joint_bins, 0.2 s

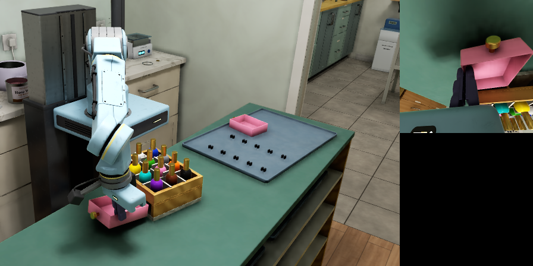R joints 46 62 1 56 -17 78 -148, 539 -465 938, 2 12 -99, -98 20 0, 2. Torso joints 580. Base. Camera 1105 -1088 1524, -47 78 -41, 84 54 7

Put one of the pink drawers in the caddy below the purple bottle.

127 127 128 132 129 125 130 0 128 128 128 128
